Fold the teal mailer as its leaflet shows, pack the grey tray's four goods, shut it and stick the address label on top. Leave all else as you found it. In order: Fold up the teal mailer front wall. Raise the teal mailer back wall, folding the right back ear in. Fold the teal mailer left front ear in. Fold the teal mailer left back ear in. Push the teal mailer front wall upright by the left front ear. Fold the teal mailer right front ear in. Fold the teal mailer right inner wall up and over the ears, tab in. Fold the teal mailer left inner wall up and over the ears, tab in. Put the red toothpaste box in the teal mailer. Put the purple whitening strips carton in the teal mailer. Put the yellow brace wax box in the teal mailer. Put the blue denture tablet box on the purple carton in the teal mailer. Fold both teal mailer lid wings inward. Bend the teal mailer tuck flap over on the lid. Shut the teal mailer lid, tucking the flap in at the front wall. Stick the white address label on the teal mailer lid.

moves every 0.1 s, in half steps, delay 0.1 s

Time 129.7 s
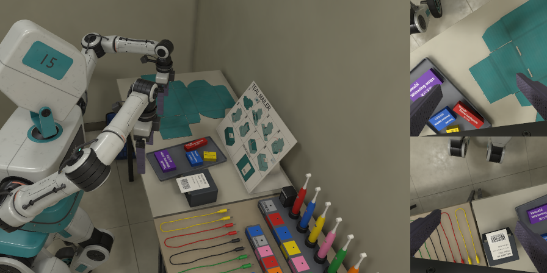C541 R477728484500600500508500600128e451673414 L482754595500600500508500600128e409699611

hold
R500494500 L500494500
R500482500e500482500 L500482500e500482500
R500466500e500464500 L500466500e500466500
R500454500e500456500 L500454500e500456500
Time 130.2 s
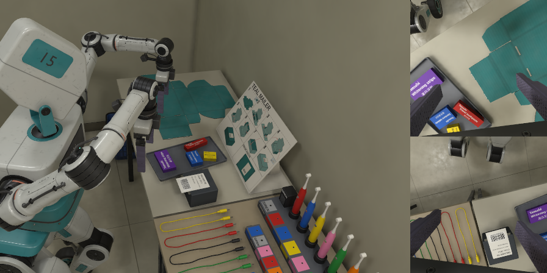C541 R477724484500600500508500600128e451669414 L482750595500600500508500600128e409694611

R500450500e498456501 L500450500e501452497
R500454500e498458501 L500454500e499454498
R500458500e500460500 L500458500e500460500
R500462500e500460500 L500462500e500462500
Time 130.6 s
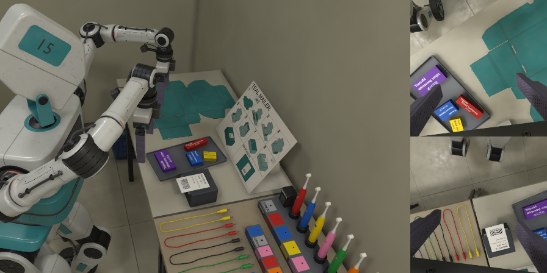C541 R477713484500600500508500600128e450660415 L482740595500600500508500600128e409685611

R500464500e502462499 L500466500e500462500
R500474500e503464498 L500474500e499468503
hold
R500500500
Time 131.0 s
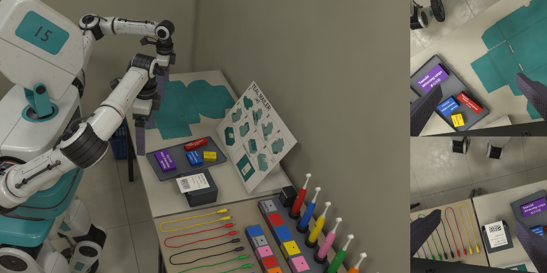C541 R476708484500600500508500600128e451653414 L482734595500600500508500600128e409678611

hold
hold
hold
hold
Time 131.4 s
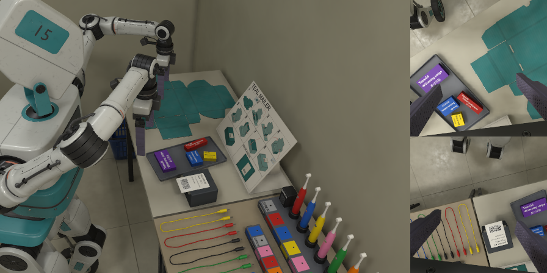C541 R476708484500600500508500600128e451653414 L482734595500600500508500600128e409678611

R498500504501502502500
R493502511505504504500
R487504520510506505500
R480506529515510509500e502500492
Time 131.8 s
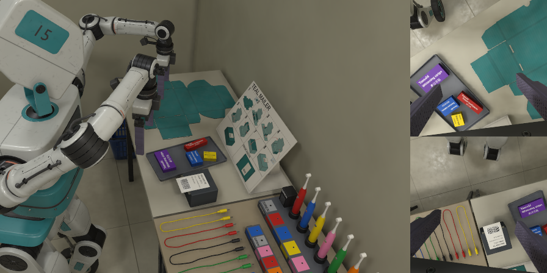C541 R475708486498600504510496599128e451654414 L482734595500600500508500600128e409678611

R473506540521514515500e499500491
R465504550524518520500e503504489
R460498558526524524500e504508488
R456492565531530530500e505508485
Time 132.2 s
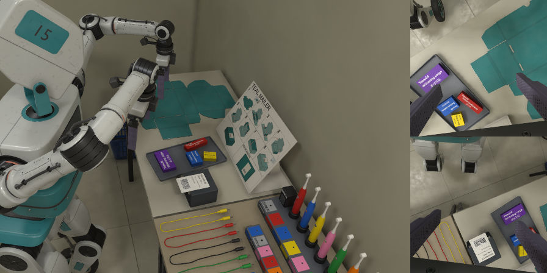C541 R468709497486596523526482595128e452654412 L482734595500600500508500600128e409678611

R453482572534534535500e506510482
R453470576534540543500e506510480
R455458580534546552500e508512479
R465444580536550558500e507514477
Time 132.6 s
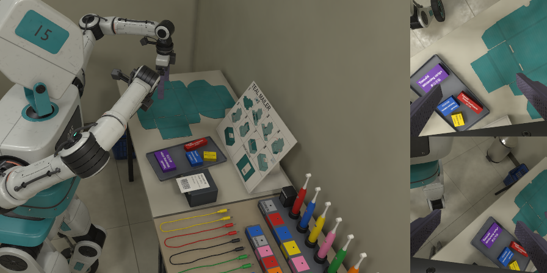C541 R458703513469579552560473576128e453656408 L482734595500600500508500600128e409678611

R478432578534554566500e506516475
R495422571532560574500e506516472
R517416562529564581500e508518471
R543418551526566587500e506518472
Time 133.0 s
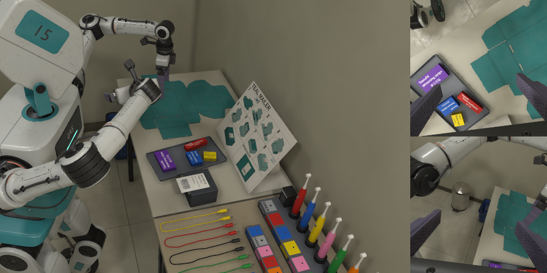C541 R457687529466544583593503536128e454659402 L482734595500600500508500600128e409678611

R568426538524566596500e506520472
R594440522522568599500e505520471
R617460503520570603500e504520469
R634484480518572604500e502520468
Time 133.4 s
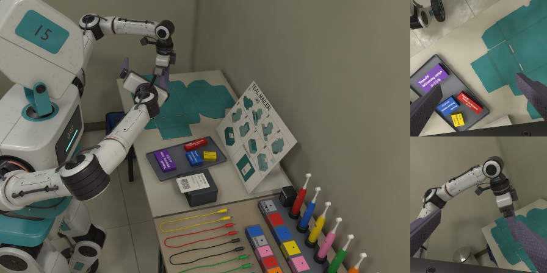C541 R476674534495513599573568495128e455663396 L482734595500600500508500600128e409678611

R643512458518572604500e499518468
R642540437517574603500e496516467
R632572418512574603500e496516467
R613594401513574600500e496516467
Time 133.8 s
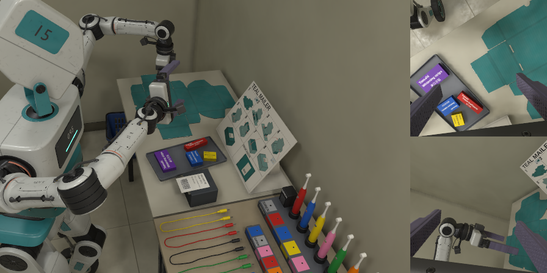C541 R507682521540514590495599486128e454666389 L482734595500600500508500600128e409678611

R585622391509572598500e495516470
R556636382506572593500
R524644376501570589500
R493644375496568585500
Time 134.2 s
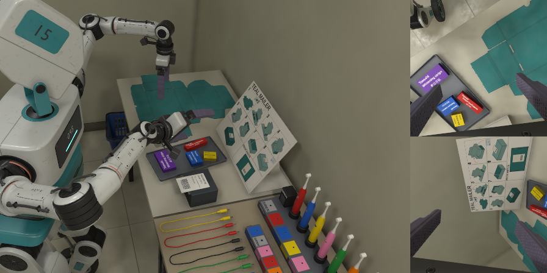C541 R519711495561548563430570514128e452670382 L482734595500600500508500600128e409678611

R463638377493566580500
R441626383489562573500
R425610391487556567500
R413592399484552562500
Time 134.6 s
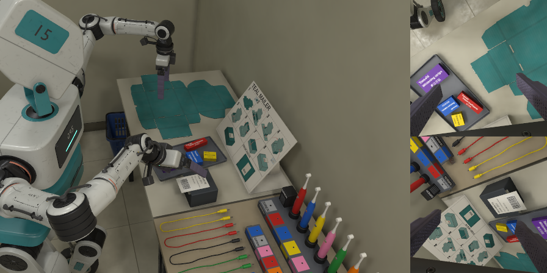C541 R507739470546582533417526549128e450672377 L482734595500600500508500600128e409678611

R409574406483546556500e495512484
R412556418480538548500e496510486
R414542431481532542500e496508490
R424528442482528535500e497504492
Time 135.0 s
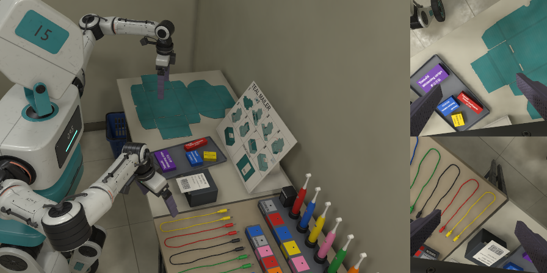C541 R487752451519597512430505572128e449675374 L482734595500600500508500600128e409678611

R434520451485522528500
R448512462488516522500
R461508472490512518500
R478502483493508511500
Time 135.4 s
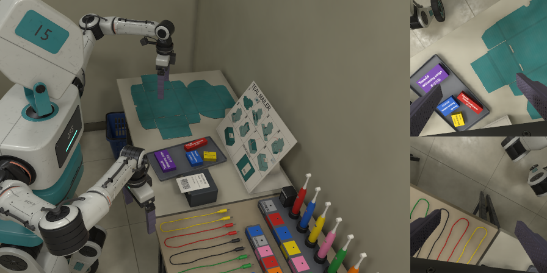C541 R475755442502600501441500580128e448675372 L482734595500600500508500600128e409678611

R491500494
hold
hold
hold
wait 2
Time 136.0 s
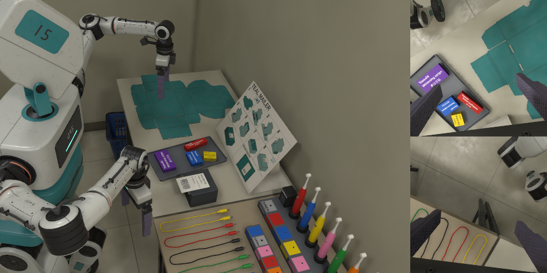C541 R474755442500600500442500581128e448675372 L482734595500600500508500600128e409678611

L500502500
L499506498497498499500
L499510498494494499500
L499516498493492500500
L501522497490490499500e493522507
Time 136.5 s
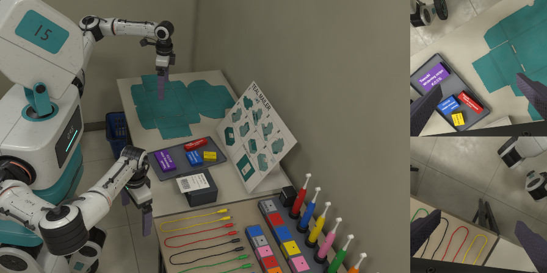C541 R474755442500600500442500581128e448675372 L482736595501600496504504600128e409682612

L502528492487490498500e495528508
L505534485485488498500
L506538480485488498500
L511542472483488499500e503548508
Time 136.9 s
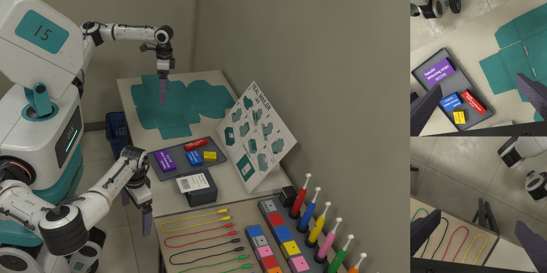C541 R474755442500600500442500581128e448675372 L482744592503599486495515599128e407689614

L516544462479488501500e513552506
L520544450478490502500e518558506
L525544438478492499500
L529540425478494499500e531558497
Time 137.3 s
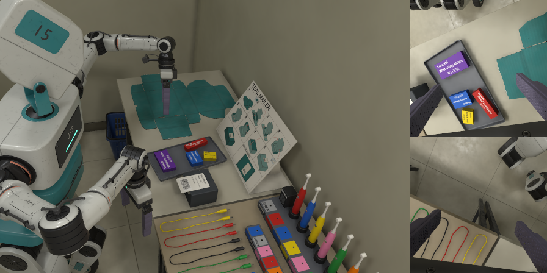C541 R474755442500600500442500581128e448675372 L487753581504595470488530595128e411701615

L532538414479496504500e544564491
L537530401480500503500e551550487
L538522391482502502500e559538482
L534514385485506502500e570528476
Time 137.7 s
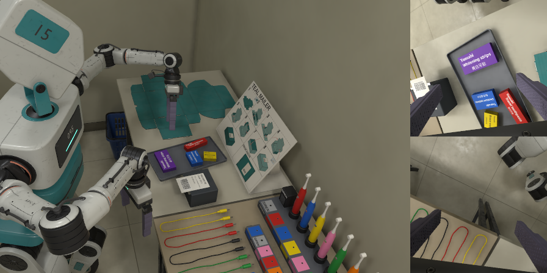C541 R474755442500600500442500581128e448675372 L494760560502590456486543589128e422713612

L534508380488508503500e574522471
L528502379492510503500e579510465
L524496379497512502500e577500461
L517490383500512500500e577488457
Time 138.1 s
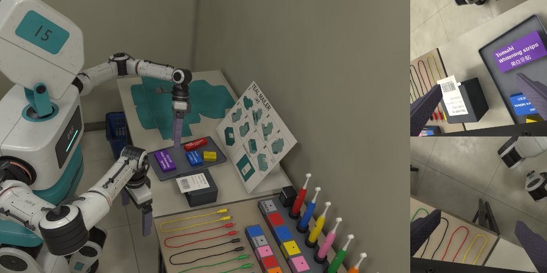C541 R474755442500600500442500581128e448675372 L500761533496587451492548587128e440716604

L512488391506512499500e573476455
L507488401511512498500e569462452
L504486412514512496500e562454452
Re499500498 L503488425515510493500e555448449
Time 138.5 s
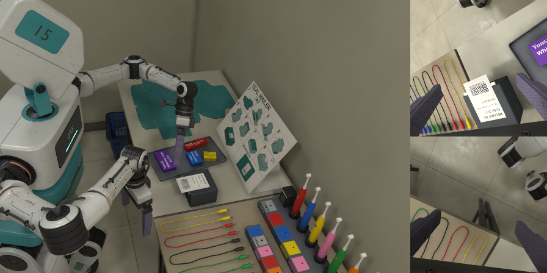C541 R474755442500600500442500581128e448675372 L502758511493591459501541591128e456708592

Re500498500 L504490439518508491500e547442450
R500500500 L504492453520506490500e539436450
L504492465520504490500e530436453
L506492475521502489500e522436456
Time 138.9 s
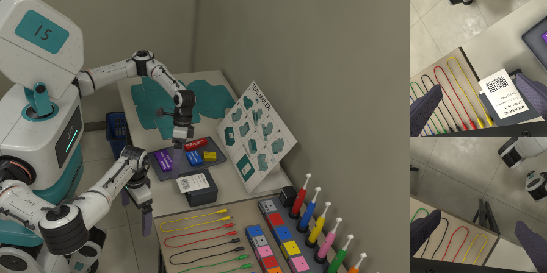C541 R474755442500600500442500581128e448675372 L503757500498596473508527596128e464694581

L509492485521502489500e517442456
L512492493520500487500e511444460
L513492499519498488500e506448464
L513492502515498490500e502454468
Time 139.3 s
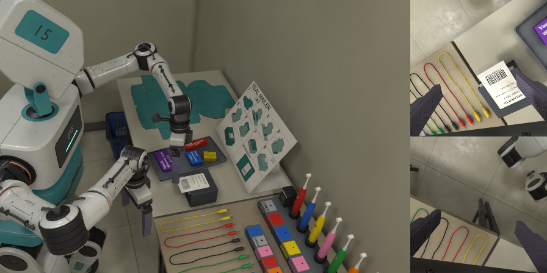C541 R474755442500600500442500581128e448675372 L505755498506599489509510599128e467682572

L512492504513498490500e499460475
L511492507511498491500e497468480
L509494506508498495500e498476485
L507496503505498497500e498484489
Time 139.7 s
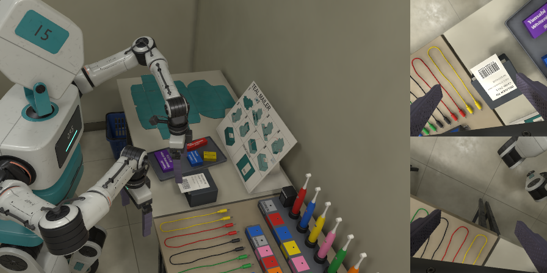C541 R474755442500600500442500581128e448675372 L508753499513599498508501600128e467675567

L503496501503500498500
L500500500502500499500
hold
hold
L500500500
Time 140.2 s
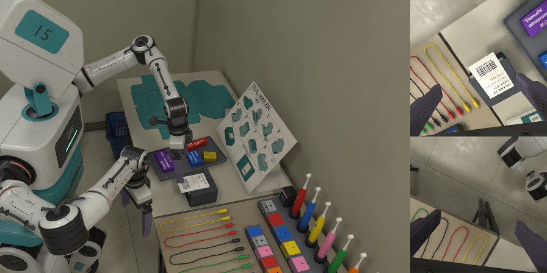C541 R474755442500600500442500581128e448675372 L508753499514599499507500600128e467674566

B500500501
B500500505
B500500511
B500500517
B500500523
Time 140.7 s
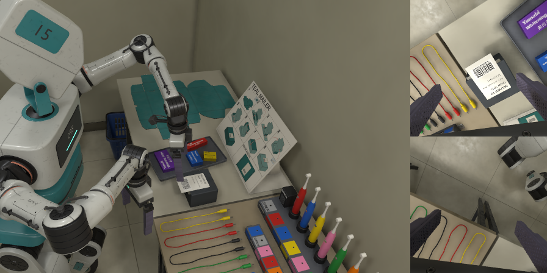C541 R475755444500600500439500579128e451675374 L507753503514599500504500600128e464674569

L499500503 B500500530
B500500536
R499500503 B500500541
B500500547
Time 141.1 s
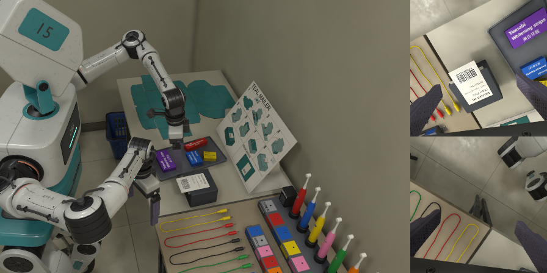C541 R478755454500600500431500573128e462675382 L504753516514599501494500600128e454674577

B500500552
B500500557
B500500561
B500500566
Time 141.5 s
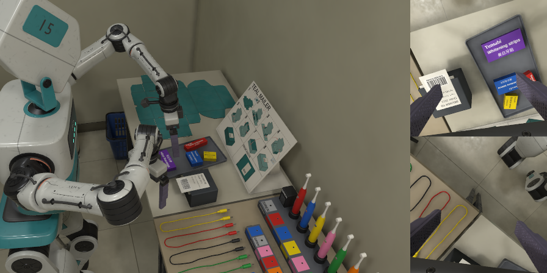C541 R480755471500600500420500560128e477675397 L496753536513599503477500597128e436674588

B500500570
R501500502 L499500503 B500500573
B500500575
B500500578
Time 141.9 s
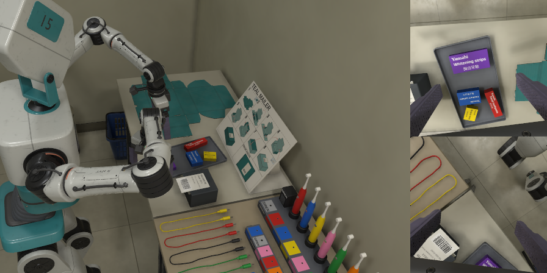C541 R480755493500600500409500540128e493675420 L480753560512599506456500590128e410674597

B500500581
B500500582
B500500583
B500500584
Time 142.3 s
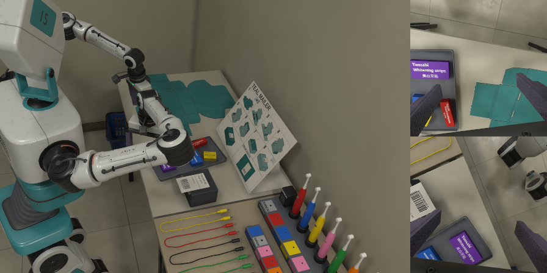C541 R473755517500600500401500516128e504675449 L457753582510599509435500576128e379674600

B500500584
B500500583
B500500583
B500500582
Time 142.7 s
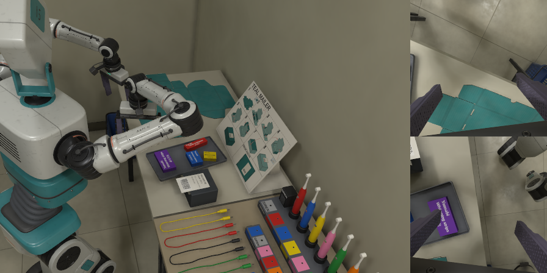C541 R461755538500600500400500491128e508675481 L428753597508599511418500557128e349674595

B500500579
B500500577
B500500575
B500500571
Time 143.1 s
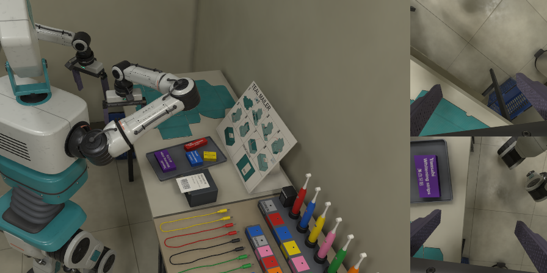C541 R444755555500600500406500467128e503675511 L398753604505599513406500535128e322674583

B500500567
B500500564
B500500560
B500500555
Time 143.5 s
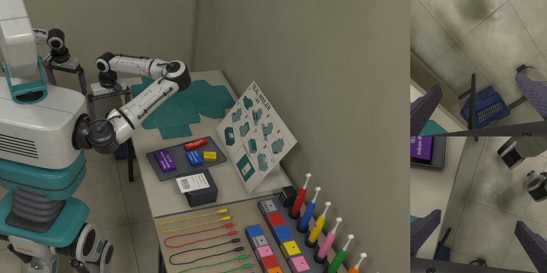C541 R428755565500600500414500449128e495675534 L373753604502599514401500516128e303674569

L502500499 B500500550
R502500499 B500500544
B500500539
B500500533
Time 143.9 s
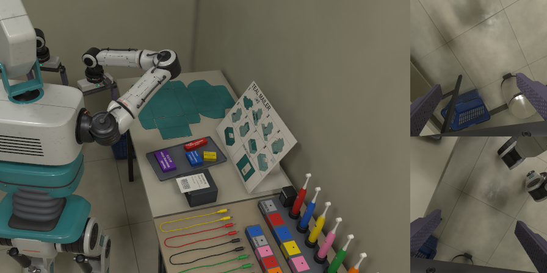C541 R415755570500600500422500438128e486675549 L356753602500599514400500502128e291674557

B500500527
L501500502 B500500521
B500500515
R502500499 L503500501 B500500508
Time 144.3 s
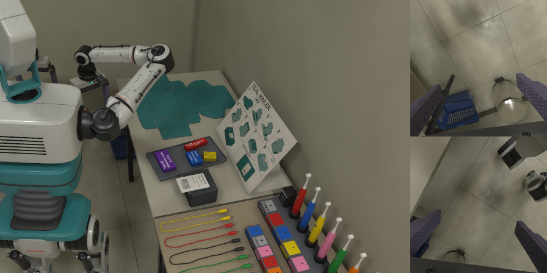C541 R409755572500600500426500432128e481675556 L348753600499599514400500495128e286674550

B501500502
B505500500
B513500500
B521500500
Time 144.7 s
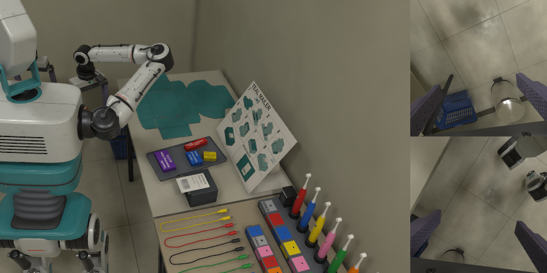C541 R409755574500600500427500432128e481675558 L348753602499599514400500495128e286674552

B528500500
B535500500
B542500500
B548500500
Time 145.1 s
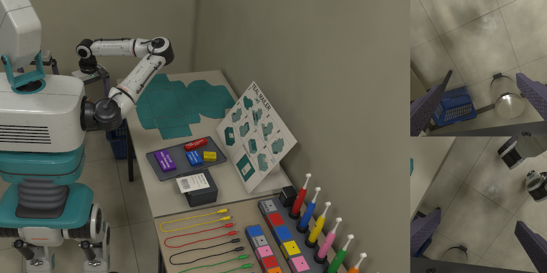C541 R408755590500600500427500432128e480675573 L347753617499599514400500495128e285674567

B553500500
B557500500
B561500499
B565500499
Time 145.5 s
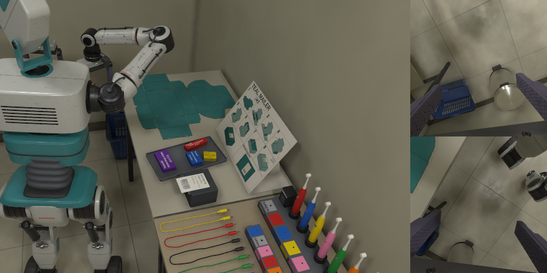C541 R407755615500600500427500432128e479675598 L346753642499599514400500495128e284674592

B568500500
B569500500
B570500500
B571500500
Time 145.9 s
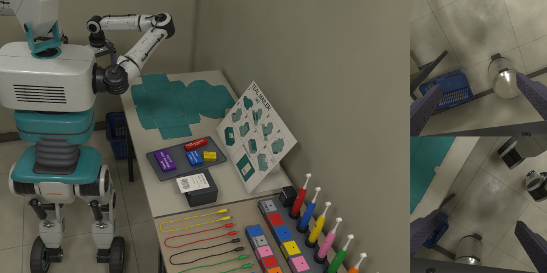C541 R406755645500600500426500432128e478675628 L344753672499599514400500495128e283674623

B570500500
B568500500
B566500500
B563500500
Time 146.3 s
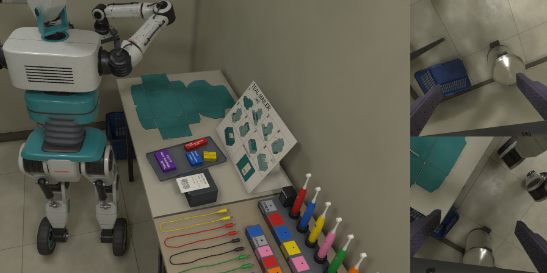C541 R404755676500600500426500432128e476675659 L343753703499599514400500495128e281674653

B559500499
B555500499
B550500500
B544500500
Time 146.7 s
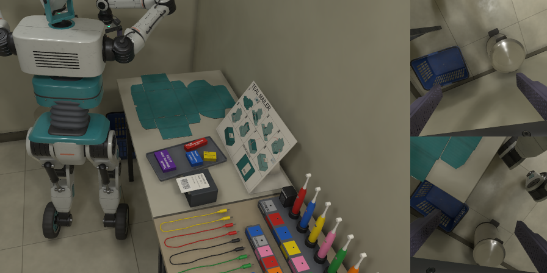C541 R403756700500600500426500432128e475675683 L342753728499599514400500495128e280674678

B537500500
B531500500
B524500500
B517500500
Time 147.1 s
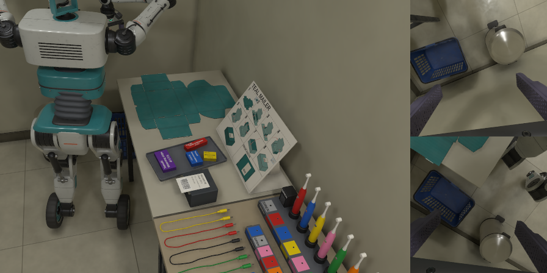C541 R403756715500600500426500432128e475675697 L341753742499599513400500495128e280674692

B509500500
B502500499
B499500494
B500500486
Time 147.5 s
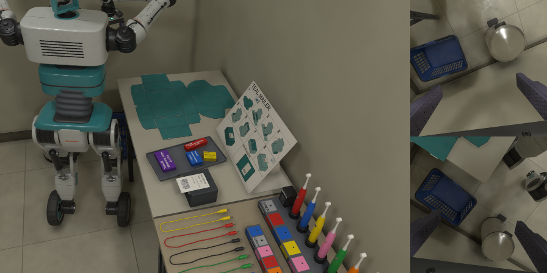C541 R403755716500600500426500433128e475675699 L342753744499599514400500496128e280674695

R501500502 B501500478
B500500471
L502500499 B500500465
B500500458
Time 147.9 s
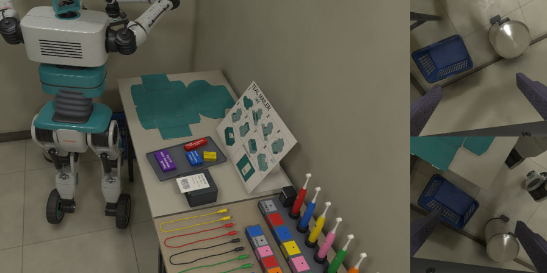C541 R411755714500600500421500439128e481675690 L352753746501599514400500504128e286674703

R502500499 L503500501 B500500451
B500500445
B500500439
B500500434
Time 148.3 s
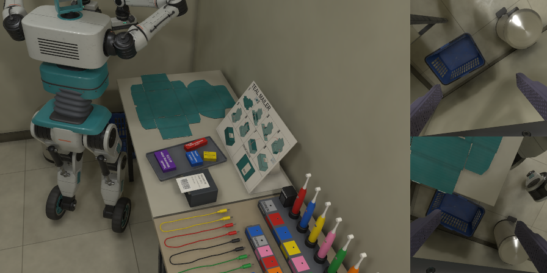C541 R426755707500600500412500453128e491675672 L374753749503599513402500521128e301674717

B500500430
B500500427
R502500499 B500500424
B500500421
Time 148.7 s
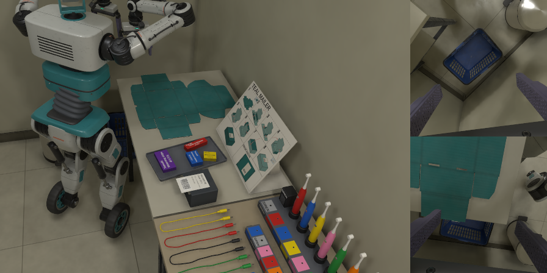C541 R443755694500600500403500474128e499675645 L402753746505599512409500542128e324674731

B500500419
B500500418
B500500418
B500500418
